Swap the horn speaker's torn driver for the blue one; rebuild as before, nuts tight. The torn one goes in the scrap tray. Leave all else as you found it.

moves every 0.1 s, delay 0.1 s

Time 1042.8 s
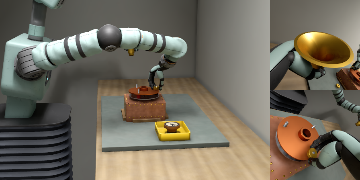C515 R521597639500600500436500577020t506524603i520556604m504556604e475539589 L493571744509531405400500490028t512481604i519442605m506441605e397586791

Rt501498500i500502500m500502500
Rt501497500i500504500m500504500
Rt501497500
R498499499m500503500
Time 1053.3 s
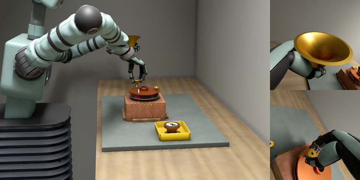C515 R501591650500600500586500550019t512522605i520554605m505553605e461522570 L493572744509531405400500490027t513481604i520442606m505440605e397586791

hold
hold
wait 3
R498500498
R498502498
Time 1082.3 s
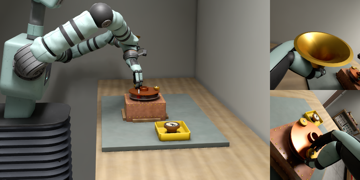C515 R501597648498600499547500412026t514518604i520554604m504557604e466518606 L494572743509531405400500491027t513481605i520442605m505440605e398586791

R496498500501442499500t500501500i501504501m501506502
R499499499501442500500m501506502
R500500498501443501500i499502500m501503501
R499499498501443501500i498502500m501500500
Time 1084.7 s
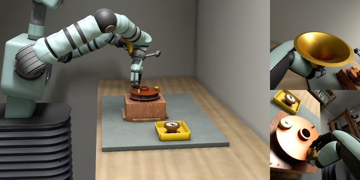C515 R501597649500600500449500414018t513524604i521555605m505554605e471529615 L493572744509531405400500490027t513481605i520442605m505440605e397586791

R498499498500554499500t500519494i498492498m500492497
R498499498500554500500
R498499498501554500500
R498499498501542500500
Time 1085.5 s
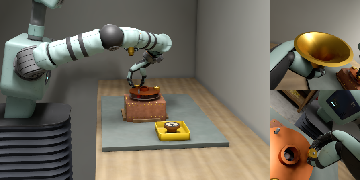C515 R501597649499600499400500509018t510524604i520554605m505555605e476539598 L493571744509531405400500490027t513481605i520442605m505440605e397586791

hold
R498500499500521499500t504513496i499496498m500494498
R498500499500542499500t504511497i499497498m500495498
R498500498501550500500i499497499m500496499
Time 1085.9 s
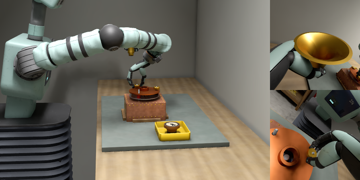C515 R501597649500600499405500531019t511523604i521554605m505554605e476541589 L493572744509531405400500490027t514481605i519441606m505440605e397586791

R499499498501548500500t504516496i498495499m500494498
R498499499501530500500t506520493i498493498m500492497
R498499499501510500500m500491496
Rt507521493i499492497m499490496
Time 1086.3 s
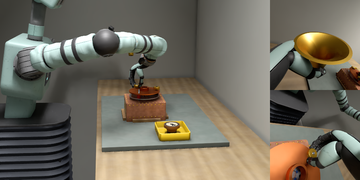C515 R500597649499600500435500576018t510524604i520554605m505555605e473542577 L493571744509531405400500490027t514481605i519441606m505440605e397586791

hold
R498499499500503499500
R498499499500522499500
R499499499500541499500t507520494i498492498 Lt500487496m501507497
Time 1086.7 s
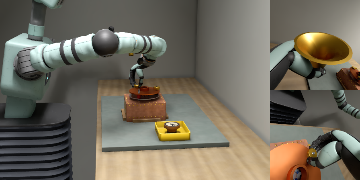C515 R500597649499600500441500580018t510524604i520554605m505554605e472542573 L493572744509531405400500490027t514481605i519441606m505440605e397586791

R498499498500550499500
R498499498500548500500
R499499499501529500500t508514496i498494498m501493497
R499499499501510500500t508512497i499495499m501493498
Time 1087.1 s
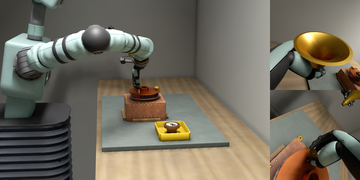C515 R500597649500600500504500600018t510524604i520554605m504555605e465536564 L493571744509531405400501490027t513481604i519442606m506440605e397586791

Rt507508498i499497499m500496499
Rt507510497i499496499m500494498
Rt505507499i499497500m500496499
Rt501503500i500499500m500499500
Rt499500500i500501500m500501500
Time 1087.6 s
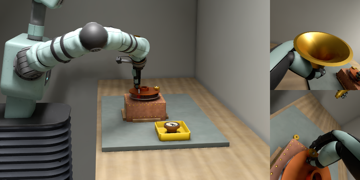C515 R500597649500600500508500600020t511523604i520555606m505556606e465535564 L493571744509531405400500490027t513481604i519442606m506440605e397586791

Rt500499500m500501500
Rt500498500i500502500m500502500
Rt501497500i500503500m500502500
Rt501494500i500506500m500506500
Rt502493500m500506500
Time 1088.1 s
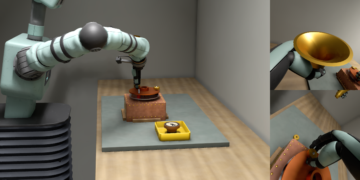C515 R500597649500600500508500600024t510521604i520558605m505558605e465535564 L493571744509531405400500490027t513481604i519442606m506440605e397586791

Rt503494500m500506500
Rt503495500m500503500
Rm500499500
hold
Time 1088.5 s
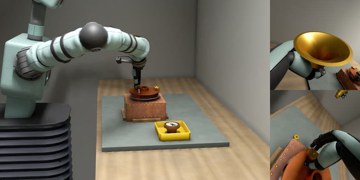C515 R500597649499600500508500600036t513514604i520562605m505563605e465535564 L493571744509531405400500490027t513481604i519442606m506440605e397586791

Rt501499500
hold
Rt500500501
R499498499t500501501
R499491499
R499484499500497500500i500501500m500501500
R498482501500483500500t499501500
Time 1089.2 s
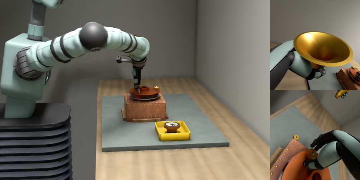C515 R500595649499600500507500600035t514515605i520562605m505562605e465534564 L493571744509531405400500490027t513481604i519442606m506440605e397586791

R497484504500467500500
R495489508500458500500
R494493511500455500500
R493497513500454500500
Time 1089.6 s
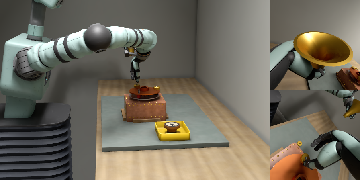C515 R499589652500600499457500590035t513515605i520563606m505563606e471538575 L493571744509531405400500490027t513481604i519442606m506440605e397586791

R492499513501454500500 Lt501488497i501506498m499507498
R492501512501454500500
R492504512500454499500
R492505512500455499500
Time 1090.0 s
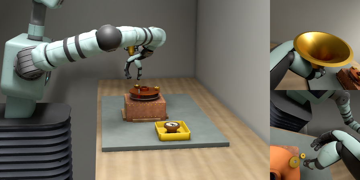C515 R496590658499600500409499541035t513515605i520563606m505563606e476539595 L493571744509531405400500490027t513481604i520442605m506440605e397586791

R492506511500455500500
R493508510500454500500
R493509510500453499500
R493509509500454499500
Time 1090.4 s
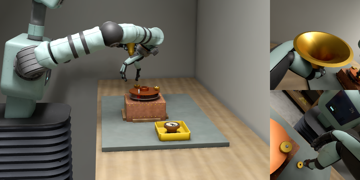C515 R494593663499600500404499473035t513515605i520563606m505563606e474537616 L493572744509531405400500490027t513481604i521442605m506440605e397586791

R494510507500454499500
R495511506500454499500 Lt502487498i499505499m499507498
R494511506500454500500
R495512505500454500500
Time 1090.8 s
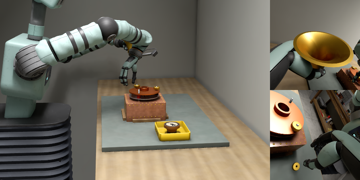C515 R492599667500600500444500417035t513515605i520563606m505563606e469533628 L493571744509531405400500490027t513481604i520442605m506440605e397586791

R496513504500455500500
R496513504501455500500
R496513503501455500500
R497513502500454500500
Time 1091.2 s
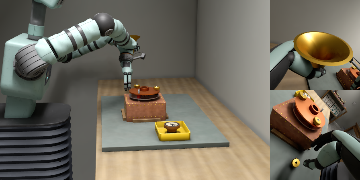C515 R490605670499600500512500401035t513515605i520563606m505563606e467529629 L493571744509531405400500490027t514481604i520442605m505440605e397586791

R497513502500454500500
R497513502501455500500
R498513501501456500500
R498514499501455500500
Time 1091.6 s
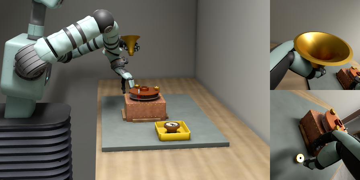C515 R489612671500600499574500432035t513515605i520563606m505563606e468527624 L493571744509531405400500490027t514481604i520442605m505440605e397586791

R498513499501458500500
R498507499501475500500
hold
R500498499500500500500
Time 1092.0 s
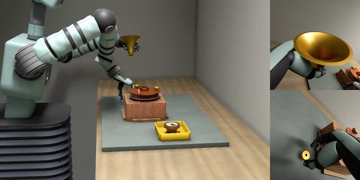C515 R489617671500600500597500475035t513515605i520563606m505563606e469526618 L493571744509531405400500490027t514481604i520442605m505440605e397586791

hold
R499499499
R499500499
R500505498
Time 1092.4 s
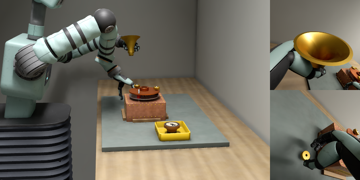C515 R489617671499600500597500474035t513515605i520563606m505563606e469527618 L493572744509531405400500490027t514481604i520442605m505440605e397586791

R500510498
R500511499
R499510499
R499508499
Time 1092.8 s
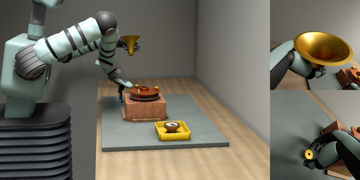C515 R489621671499600500597501474035t513515605i520563606m505563606e471530620 L493572744509531405400500490027t514481604i520442605m505440605e397586791

R499505499t500505500i500496500m500497500
R499502498t500507500i500494500m500494500
Lt500488497i499506499
R499499499t500507500i500494500m500494500
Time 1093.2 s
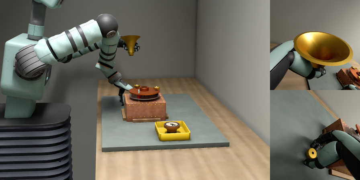C515 R489624671499600500597500474027t513519605i520559606m505559606e471531620 L493571744509531405400500490027t514481604i520442605m505440605e397586791

R499499499t500507500i500494500m500494500
R499499499500500499500t500507499i499494500m500494500
Rt500505498i499498499m500499499
Rt501510497i499496498m500497498
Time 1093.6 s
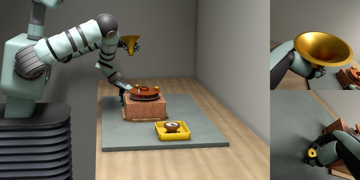C515 R489623671500600500597500474021t512521606i520555606m505554606e471531620 L493571744509531405400500490027t513481604i520442605m505440605e397586791

Rt501515496i499494498m500495498
Rt502518495i499492498m500493497
hold
hold
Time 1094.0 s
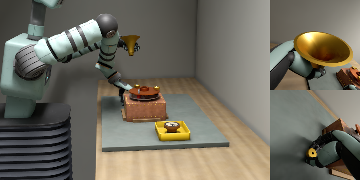C515 R489624671500600500597500474019t513523605i520555605m506554605e471531620 L493571744509531405400500490027t513481604i520442605m505440605e397586791

R499495499
R499491499
R499487498500498500500
R499482498500495500500
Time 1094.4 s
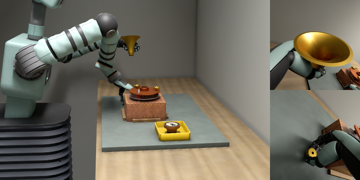C515 R489621671500600500597500475019t513523605i521555606m506554605e470529619 L493572744509531405400500490027t513481604i520442605m505440605e397586791

R500473497500492500500
R500464494500489500500
R502457488500486500500
R504452482500484500500
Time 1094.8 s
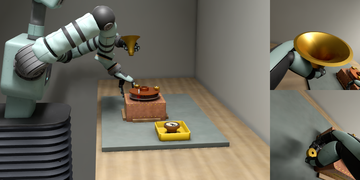C515 R490609669500600500599500489019t513523605i521555606m506554605e467519609 L493571744509531405400500490027t513481604i520442605m505440605e397586791

R507452473500483500500
R509457463500482500500
R511467455500482500500
R513476450500482500500
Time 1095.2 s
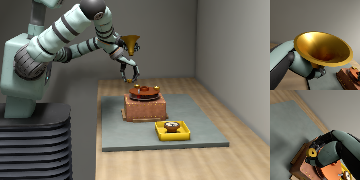C515 R494590656500600500599500516019t513523605i521555606m506554605e459512582 L493571744509531405400501490027t513481604i520442605m505440605e397586791

R514487448500483500500
R513497450499484500500
R511504458499486500500
R508509467500489500500
